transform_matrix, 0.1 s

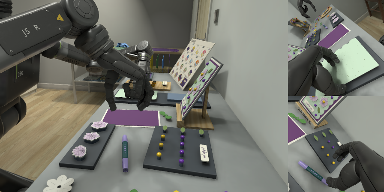R 455 -277 143, -1 0 -100, 99 15 -1, 50, tips 15 14 124, 24 79 125, 6 79 125, -10 40 66, -22 39 60. L 509 198 37, -4 -19 -98, 19 96 -20, 54, tips 15 -7 125, 24 -77 126, 6 -76 126, -9 -40 66, -21 -39 59. Base. Camera 452 -743 325, 9 94 -32, 100 -8 3
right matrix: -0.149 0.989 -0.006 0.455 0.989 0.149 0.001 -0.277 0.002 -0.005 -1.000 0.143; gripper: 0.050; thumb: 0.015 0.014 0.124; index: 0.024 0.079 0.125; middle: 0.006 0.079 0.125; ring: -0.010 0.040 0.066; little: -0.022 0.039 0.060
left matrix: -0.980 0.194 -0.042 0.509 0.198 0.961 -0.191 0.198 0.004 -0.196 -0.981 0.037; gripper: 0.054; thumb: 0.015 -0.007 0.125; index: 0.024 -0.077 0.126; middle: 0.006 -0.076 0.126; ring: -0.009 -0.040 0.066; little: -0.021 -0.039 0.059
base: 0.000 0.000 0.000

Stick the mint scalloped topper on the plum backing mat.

right matrix: -0.149 0.989 -0.006 0.455 0.989 0.149 0.003 -0.278 0.004 -0.005 -1.000 0.143; thumb: 0.015 0.014 0.125
left matrix: -0.980 0.196 -0.045 0.510 0.201 0.959 -0.199 0.199 0.004 -0.204 -0.979 0.037; gripper: 0.033; thumb: 0.016 -0.029 0.123; index: 0.024 -0.076 0.125; middle: 0.006 -0.077 0.125; ring: -0.009 -0.040 0.067; little: -0.022 -0.039 0.059
